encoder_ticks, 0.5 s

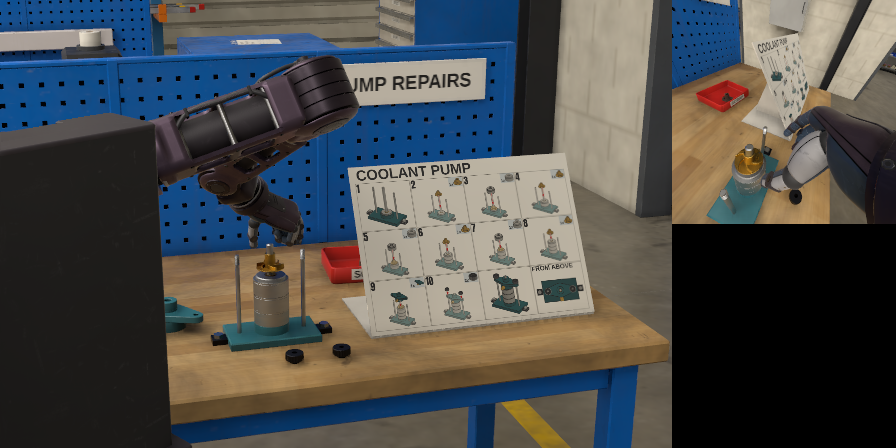R joints 58 128 -89 131 39 -69 156, 180 -574 188, 41 -24 -88, -51 -86 0, 40, tips 13 5 104, 12 77 105, 5 37 63, -8 34 55, -18 33 50. Torso joints 677. Base. Camera -1015 493 712, 67 -68 -30, -71 -70 0
2705,3510,1030,3533,2496,1267,3824,40,13,5,104,12,77,105,5,37,63,-8,34,55,-18,33,50,677,0,0,2048

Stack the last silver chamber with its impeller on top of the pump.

2715,3456,1004,3496,2457,1263,3859,22,12,16,105,12,62,105,6,37,63,-8,34,55,-18,33,50,677,0,0,2048
